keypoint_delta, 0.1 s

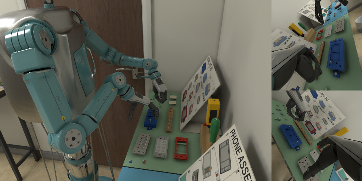R 2 506 740, 0 100 0, 99 0 12, 96, tips 15 -12 123, 21 106 124, 4 106 125. L 107 557 947, 3 100 -4, -50 5 87, 0, tips 18 -37 105, 19 -53 108, 6 -44 65. Base. Camera 624, -3 45 89, 100 6 0

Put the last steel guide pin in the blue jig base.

R500500500t500500500 L463506491501500494495499491t500496498i500504498m500500499
